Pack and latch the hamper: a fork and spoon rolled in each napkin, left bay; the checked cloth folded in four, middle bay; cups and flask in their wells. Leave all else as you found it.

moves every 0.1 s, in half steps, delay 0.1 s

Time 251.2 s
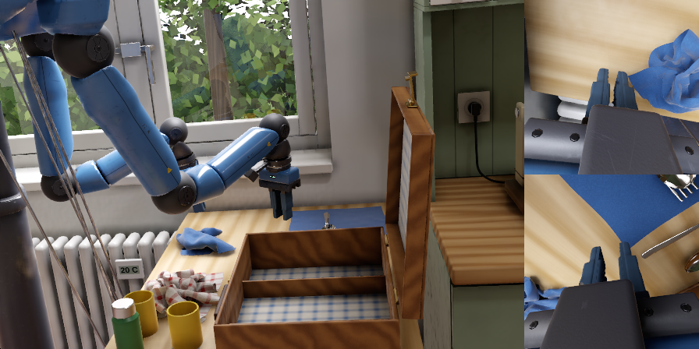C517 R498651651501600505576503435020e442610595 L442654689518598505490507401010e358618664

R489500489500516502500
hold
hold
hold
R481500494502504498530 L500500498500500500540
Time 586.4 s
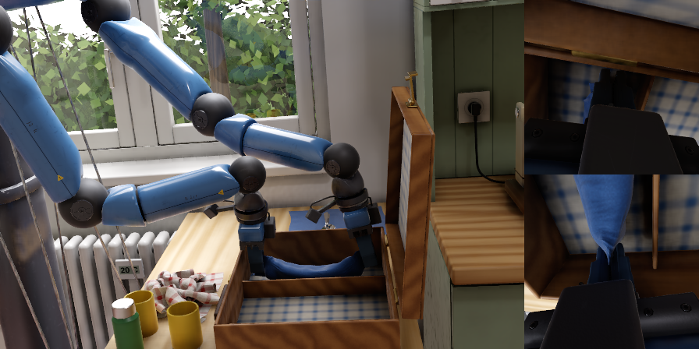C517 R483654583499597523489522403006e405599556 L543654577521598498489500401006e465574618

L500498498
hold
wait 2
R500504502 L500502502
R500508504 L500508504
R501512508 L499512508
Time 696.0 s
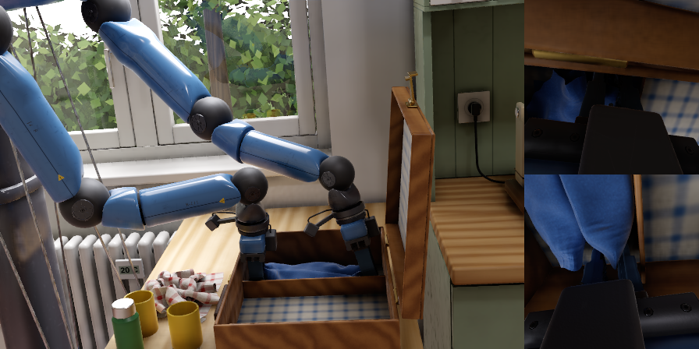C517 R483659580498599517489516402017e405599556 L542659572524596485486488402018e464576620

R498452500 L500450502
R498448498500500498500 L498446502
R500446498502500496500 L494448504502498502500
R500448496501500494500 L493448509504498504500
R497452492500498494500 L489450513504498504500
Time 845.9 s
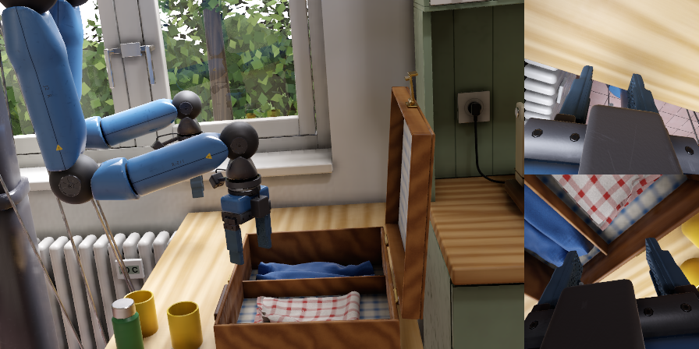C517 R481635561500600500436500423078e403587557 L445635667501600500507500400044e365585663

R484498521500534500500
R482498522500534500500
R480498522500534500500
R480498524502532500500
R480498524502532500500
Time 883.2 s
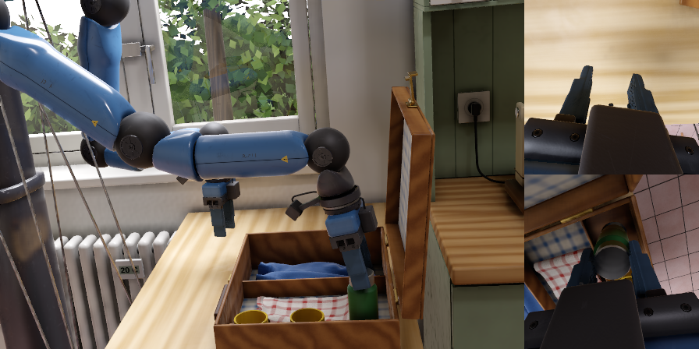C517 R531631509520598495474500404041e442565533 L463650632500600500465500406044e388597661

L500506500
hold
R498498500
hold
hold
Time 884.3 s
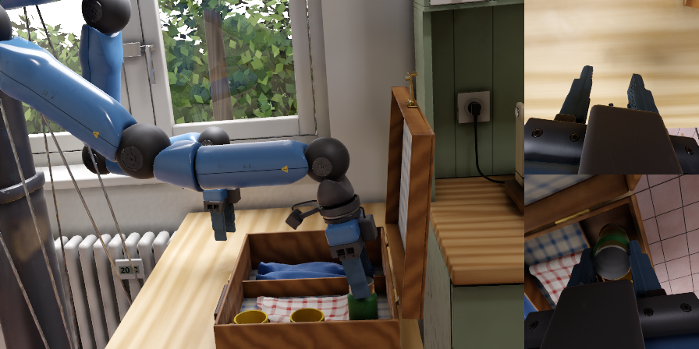C517 R531634509520598495474500404041e442570533 L463652632500600500465500406044e388602661

R500504502
R500504500
R500504500
R498504500
R498504500
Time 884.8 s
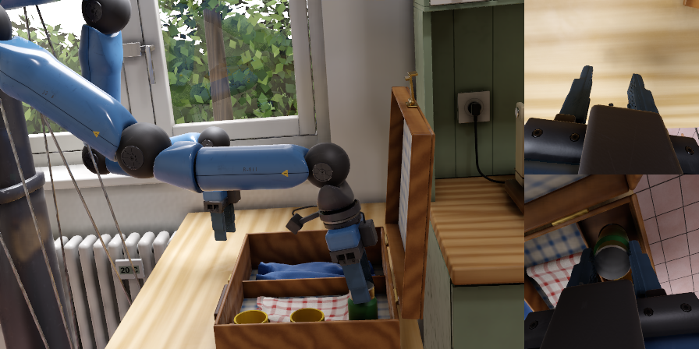C517 R531636509520598495474500404041e442570533 L463652632500600500465500406044e388602661

R500506500
R500508500
R500510502
R500510502
R500508500
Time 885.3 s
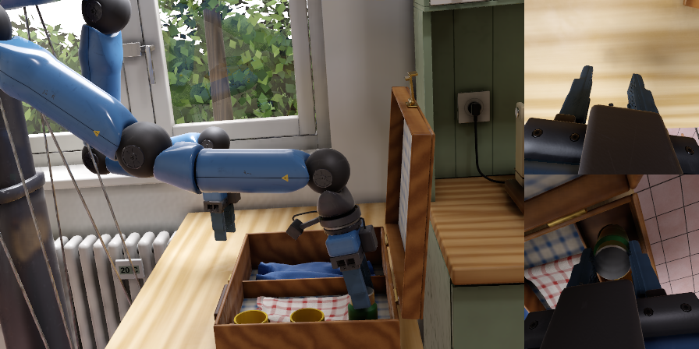C517 R531639509520598495474500404041e442570533 L463652632500600500465500406044e388602661

R500506500
R498504500
R498504500
R500506500
R500504500
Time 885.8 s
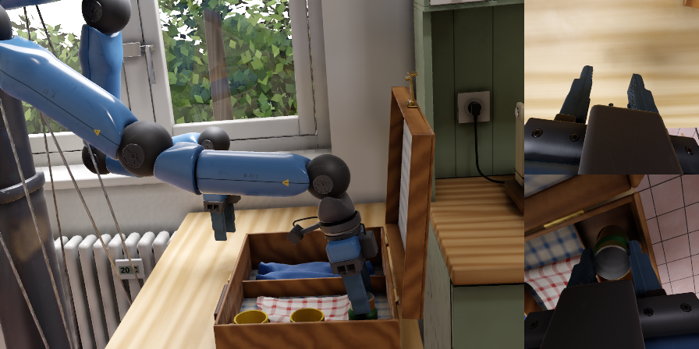C517 R531641509520598495474500404041e443569532 L463652632500600500465500406044e388602661

R500504500
R498506500
R498508500
hold
R500500500
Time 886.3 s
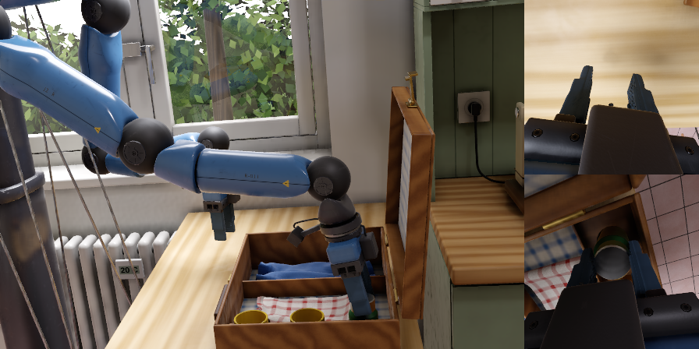C517 R531642509520598495474500404041e443568532 L463652632501600500465500406044e388602661

hold
hold
hold
hold
hold
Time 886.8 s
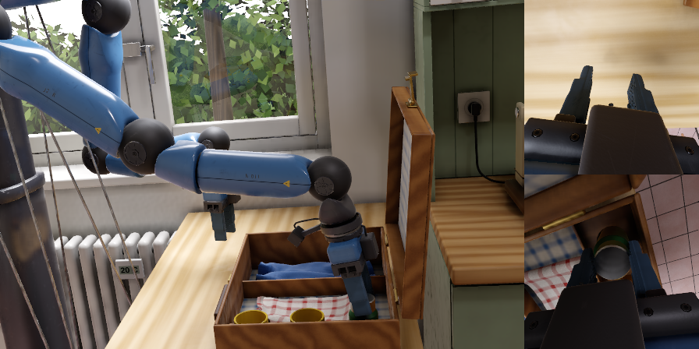C517 R531642509520598495474500404041e443568532 L463652632500600500465500406044e388602661

R498500500500500500521
hold
hold
hold
hold
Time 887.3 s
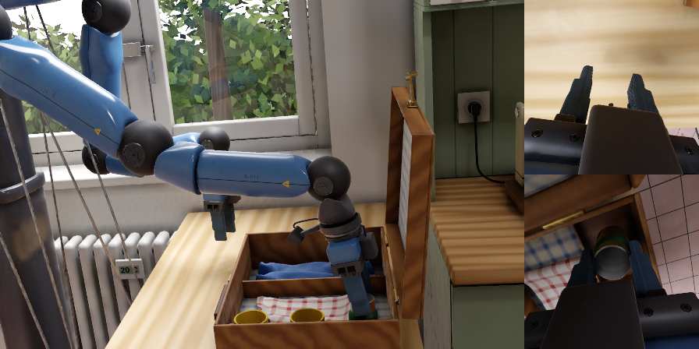C517 R531642509520598495474500404047e443569532 L463652632500600500465500406044e388602661

hold
hold
hold
R500494500 L512488499500506494497
R500488500 L528476496497512488497
R500482500 L544464492497518484500
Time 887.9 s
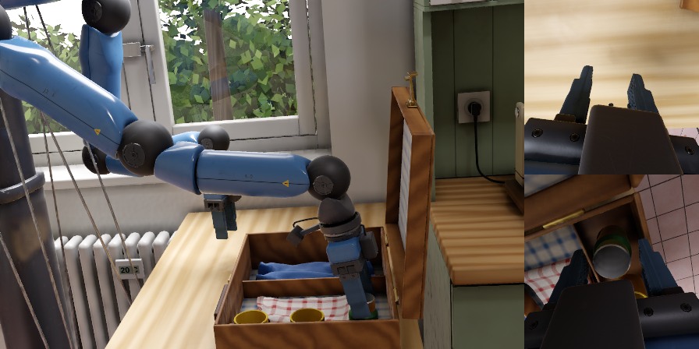C517 R531641509520598495474500404062e443569532 L465650632503600499462500407044e388602661

R498478500 L555452491496524478500
R498478502500500498500 L561446491496526476500
R498480502 L563444489498528476500
R498482502 L563442487500528478500
R498484500500498498500 L563440487502526478500
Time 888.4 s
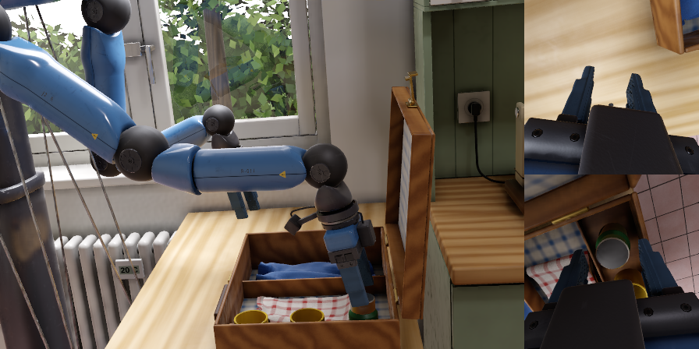C517 R530636509521598495474500404062e441571533 L481637629522597493442507419041e394603658

R494486502 L563438485504524478500
R486488503 L561438481506524477500
R476490506500500498500 L558438477506524479500
R470490506500498498500 L556436473506524481500
R465492509 L554436471506522481500
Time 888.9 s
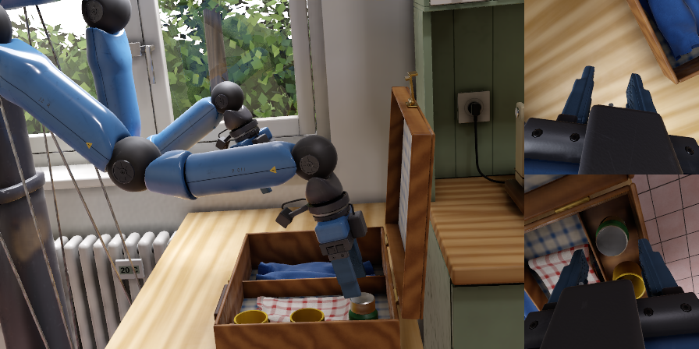C517 R527632510523597495475501403062e437576534 L498620624539591490428524435041e406604654

R463492509500498498500 L554438469506522481500
R459496511 L554438469509520483500
R455496512500498498500 L552438470511520485500
R453496514502496498500 L551438468511520485500
R453496514 L549438466511520487500
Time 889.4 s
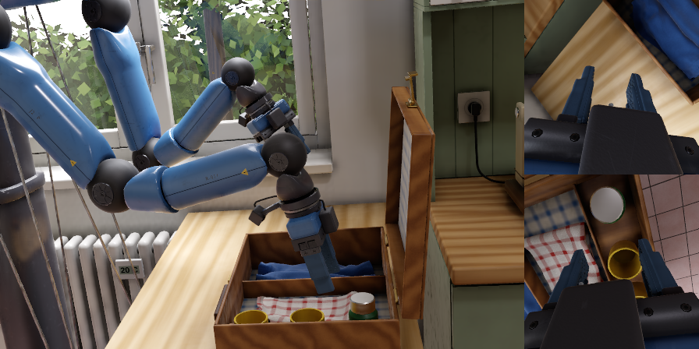C517 R515630513525597495477501403062e426586537 L512603615551585488421541453041e423602647

R451496514500498498500 L547438464511518489500
R447498518500496496500 L547436464513518489500
R442498521500496494500 L545436462515518491500
R438498523500496494500 L543436460517516491500
R434498528500496496500 L541438460517514493500
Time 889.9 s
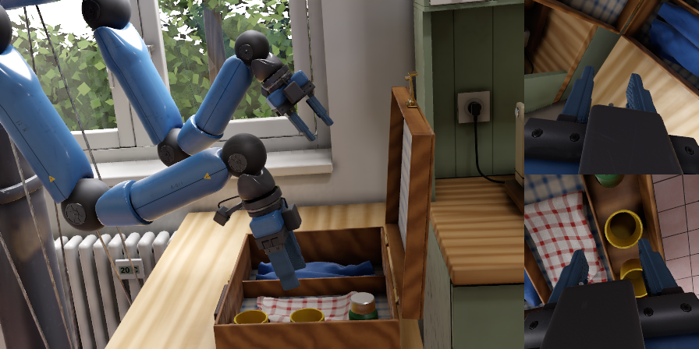C517 R501630518529596496480502402062e411595541 L525585605557581489420553473041e440596637

R428498530500496496500 L543440460515514493500
R426498530500496496500 L545444462515514493500
R424498530500496496500 L545448462516514495500
R422500533500496496500 L545452466512512497500
R422502533498496496500 L546460472508510497500
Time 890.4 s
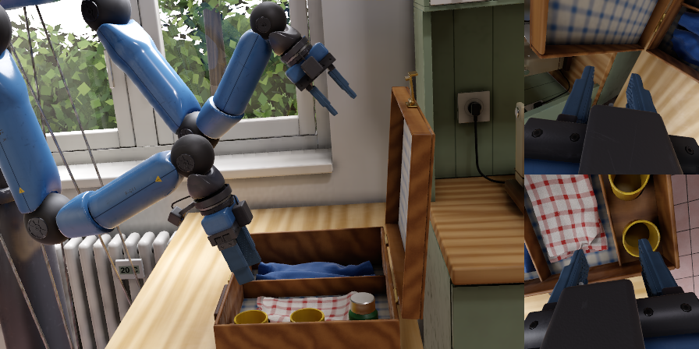C517 R481629527534594497484502401062e391602546 L538570594561579494420560493041e455585625

R425502534498496498500 L546464474508510497500
R425504536500496498500 L546468476508510499500
R425506536500496498500 L544472478506510501500
R425508534498496498500 L543474480504508504500
R425510536 L543478484504506504500
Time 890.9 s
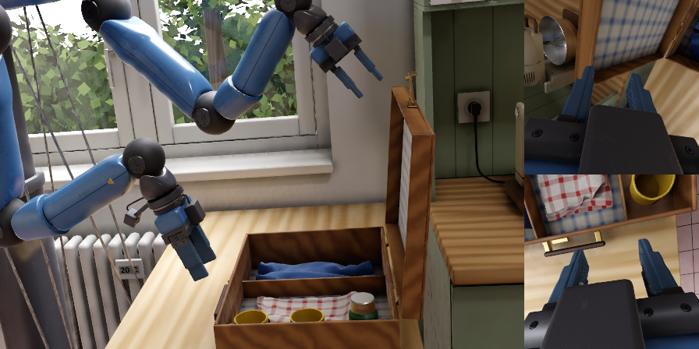C517 R460630536536593496488501401062e367604552 L550561587560580494420560505041e466573619

R427510536500498498500 L541482487504504504500
R444506527 L529488490
R463504517500498500500 L518494495500502502500
R483502509 L510498497
hold
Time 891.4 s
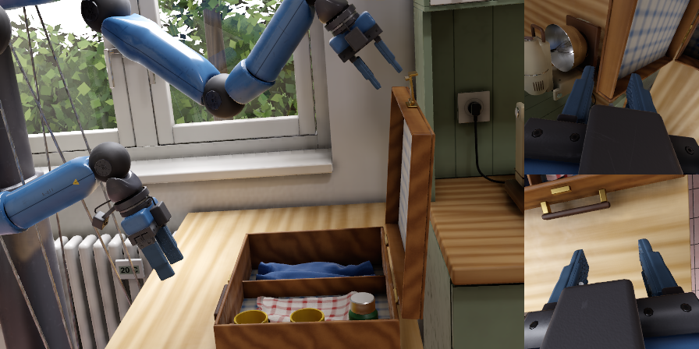C517 R445632544537593496490500401062e347600554 L558558584557582494418557508041e473564617

hold
hold
hold
hold
hold
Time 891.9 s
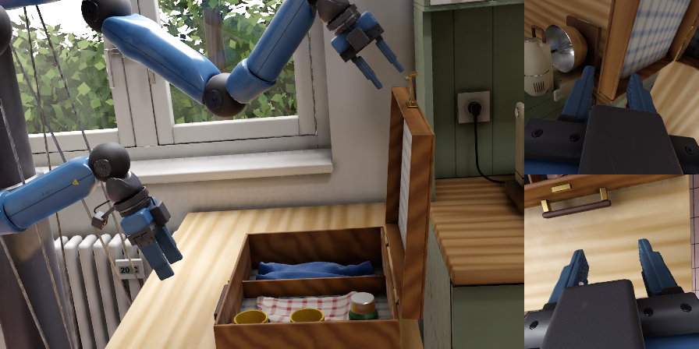C517 R445632544537593496490500401062e346600554 L559558584557582494419557508041e474564617

hold
R500502500
hold
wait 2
L504506502
L508512501
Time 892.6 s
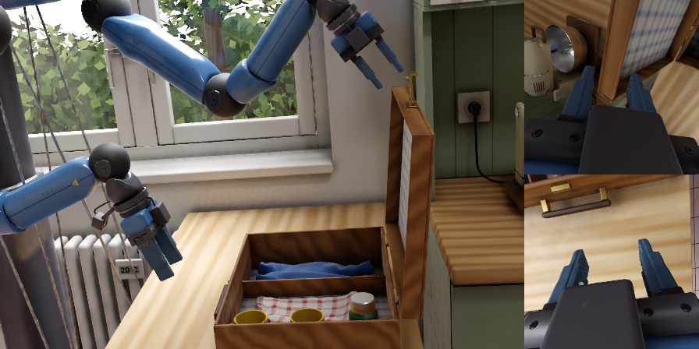C517 R445632544537593496490500401062e346600554 L559558584557582494419557508041e474564617

L514520499
L518524499
L518526499
L518526499
L518526499
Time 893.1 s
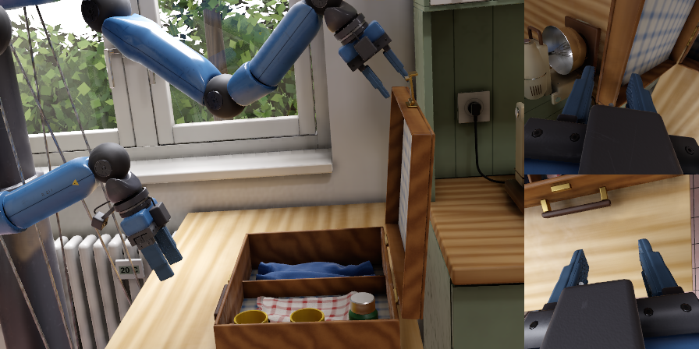C517 R445632544537593496490500401062e346600554 L563564584557582494418557508041e474564618

L518524499
L514518499
L508512499
hold
hold
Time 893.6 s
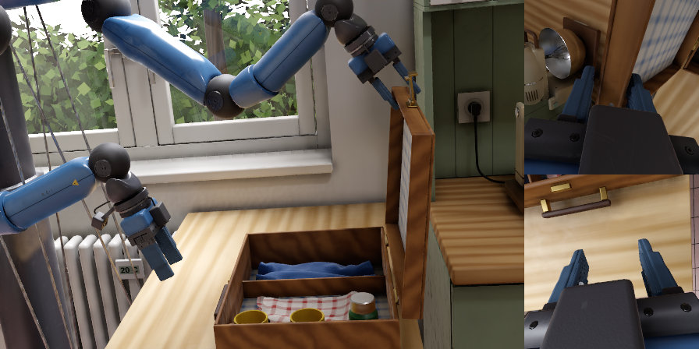C517 R445632544537593496490500401062e346600554 L567570584557582494419557508041e474565618

hold
hold
hold
L496500500
L492500501
L488500501502500498500
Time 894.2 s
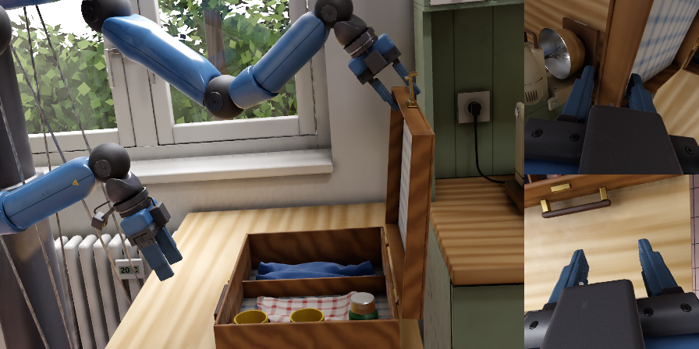C517 R445632544537593496490500401062e346600554 L566570584557582494419557508041e474565619

L488500501
L488500501
L490500501
L490500501
L488502501
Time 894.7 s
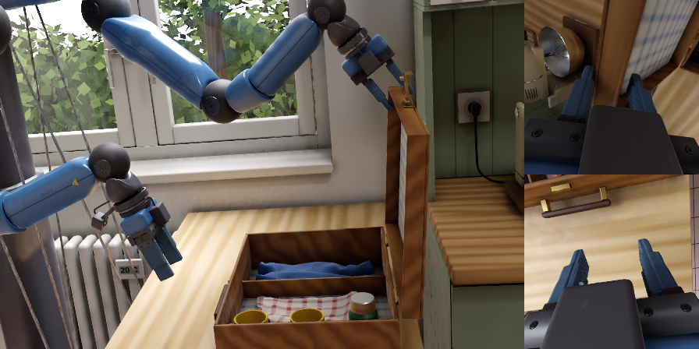C517 R445632544537593496490500401062e346600554 L563569584558581494419558509041e472567619

L488502501500500500500
L488502501
L488500501
L490500501
L490500501
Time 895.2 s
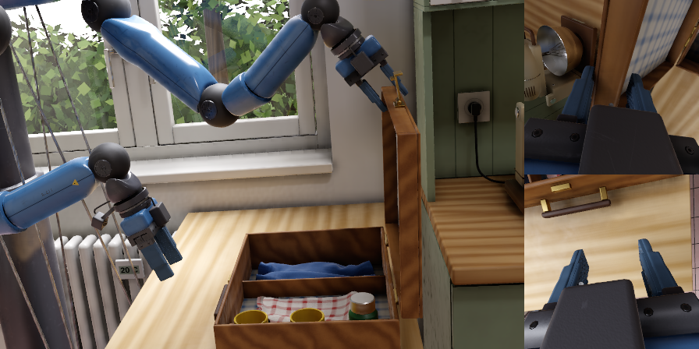C517 R445632544537593496490500401062e346600554 L560570584558581494419558509041e470569619

L490500501
hold
hold
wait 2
L498500500500500498500
hold
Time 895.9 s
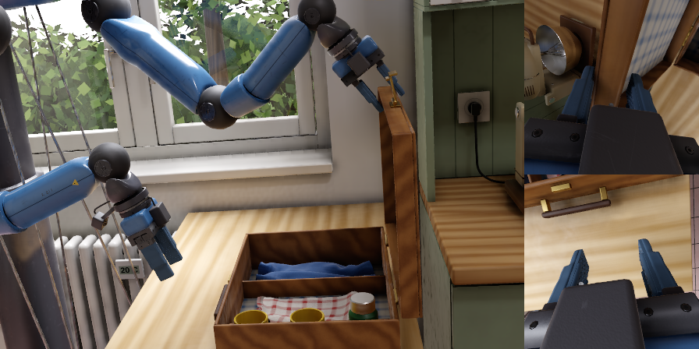C517 R445632544537593496490500401062e346600554 L559570584558581494419558509041e469570619

hold
hold
L492498501
L484498503
L478498504498502500500
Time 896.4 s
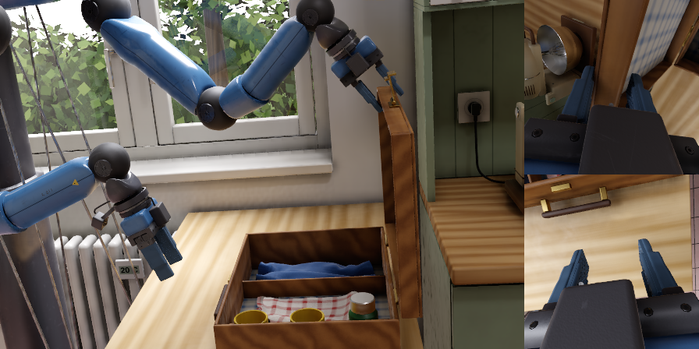C517 R445632544537593496490500401062e346600554 L558570584559581494420559509041e468571619

L474498502498500498500
L472500502500500496500
L468500503
L468500503500500498500
L468502503500500496500
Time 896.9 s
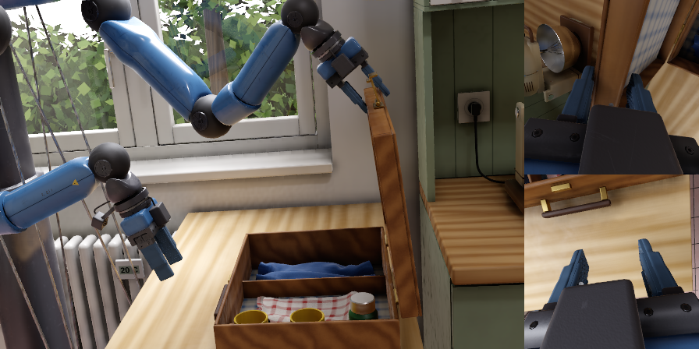C517 R445632544537593496490500401062e346600554 L551569585560579493421561509041e464576620

L466504505500500496500
L462504505500500496500
L460504505500500496500
L458506503500500496500
L454508504500500494500
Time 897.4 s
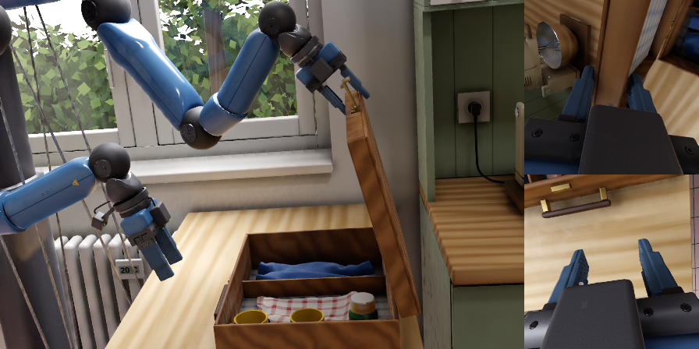C517 R445632544537593496490500401062e346600554 L541570586563577493424564508041e457582621

L452510506500500494500
L452512506500500494500
L454512506500500494500
L454516504
L454518504500498498500
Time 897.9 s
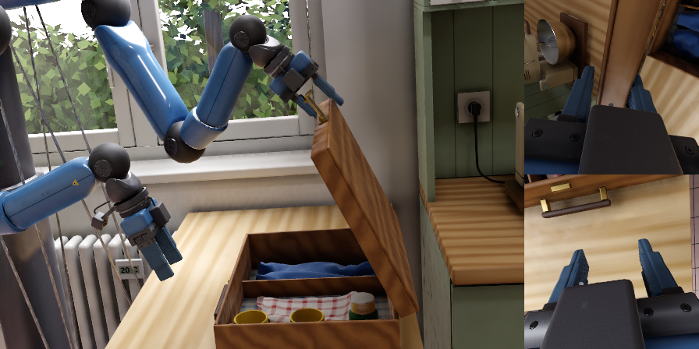C517 R445632544537593496490500401062e346600554 L528573588568573492427568508041e446590624

L454520504500500498500
L456522506500500498500
L458524505500500498500
L458524503
L462524503
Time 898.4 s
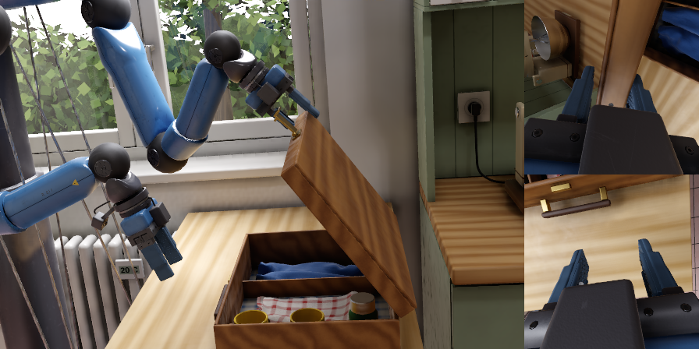C517 R445632544537593496490500401062e346600554 L516579589569571492429570508041e435596629

L466524503
L470522502
L476520504500500498500
L482514503
L488510501
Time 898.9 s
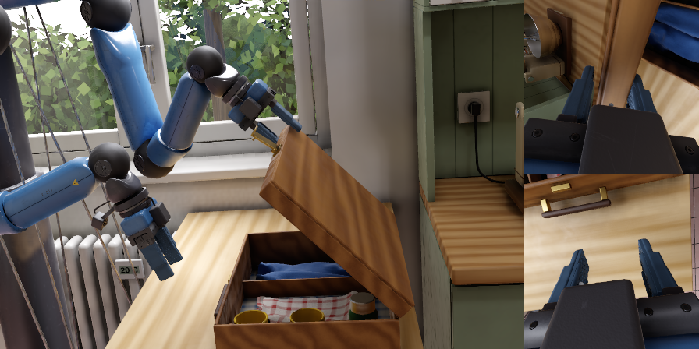C517 R445632544537593496490500401062e346600554 L507586590570571492430571507041e426600635

hold
hold
hold
L500500500500500502529
L500502498
L494508499
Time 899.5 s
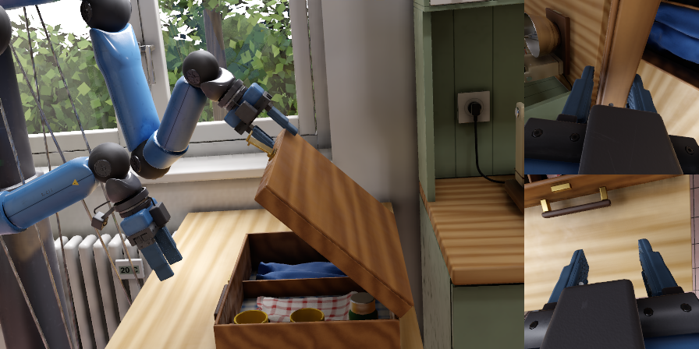C517 R445632544537593496490500401062e346600554 L505587590570571492429570508041e424601636

L488514501500498500500
L484520501
L480524502
L476530502500500502500
L472534504
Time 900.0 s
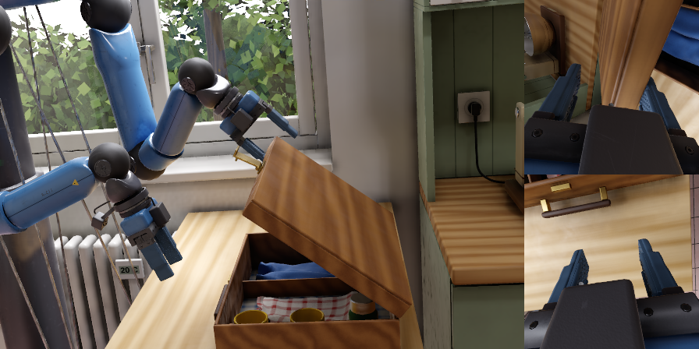C517 R445632544537593496490500401062e346600554 L502591590570571493429570507071e420602639

L472538502
L472540502
L474542504500500502500
L476542504
L478542502
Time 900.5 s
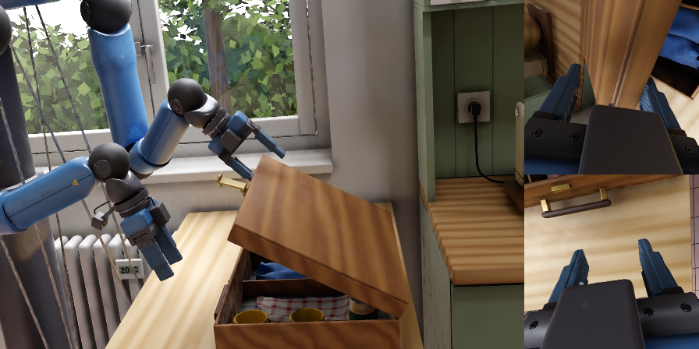C517 R445632544537593496490500401062e346600554 L494602591569572493428569507071e412604647

L480544502500500502500
L480544502
L482544501500500502500
L484542501
L486538501
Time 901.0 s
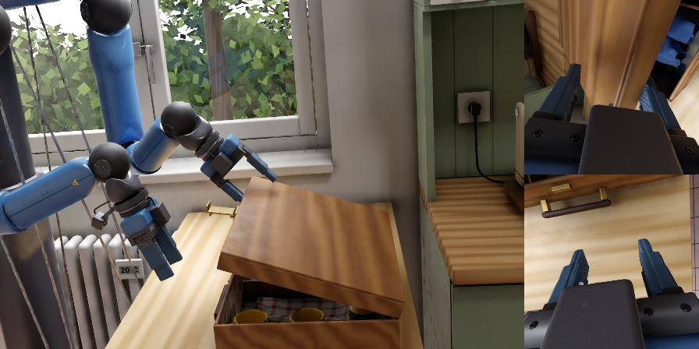C517 R445632544537593496490500401062e346600554 L489615592568573493427568507071e406604655

L488536501
L490534501
L492530501
L494524500
L494520500
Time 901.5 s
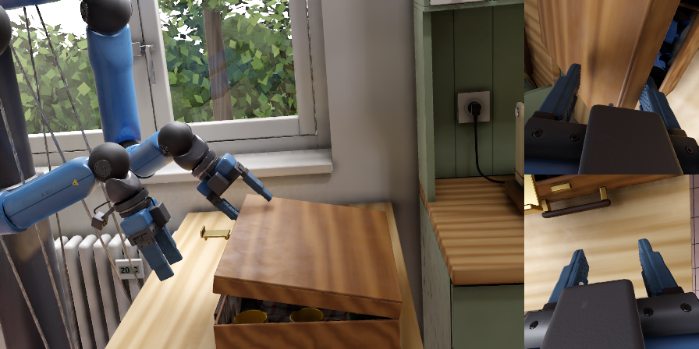C517 R445632544537593496490500401062e346600554 L486625592568573493427568507071e403604660

L496516500
L498512500
L498508500
hold
L500500500
